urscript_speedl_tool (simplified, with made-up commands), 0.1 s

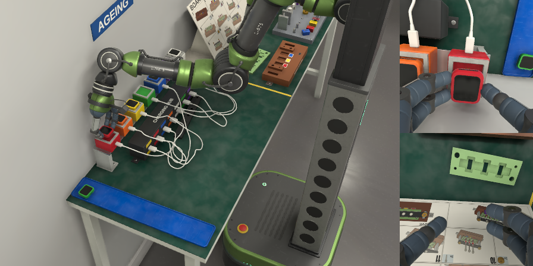R 195 1135 1698, -7 100 2, -29 0 -96, 46, tips 0 -32 146, 12 31 147, -12 31 147. L -296 1137 1110, -5 100 3, -42 0 -91, 33, tips 0 25 145, 12 -25 147, -12 -25 147. Base. Camera 1292, 0 72 69, 100 0 0

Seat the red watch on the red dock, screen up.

right: speedl(in_tool([0.000, 0.000, 0.000, 0.00, 0.00, 0.00]), a=5)
right: rq_move(163)
right: set_thumb([0.000, 0.000, 0.000])
right: set_index([0.000, 0.000, 0.000])
right: set_middle([0.000, 0.000, 0.000])
left: speedl(in_tool([0.002, -0.002, 0.036, 0.08, -0.03, 0.00]), a=5)
left: rq_move(219)
left: set_thumb([0.000, 0.000, 0.000])
left: set_index([0.000, 0.000, 0.000])
left: set_middle([0.000, 0.000, 0.000])
set_base([0.000, 0.000, 0.00])
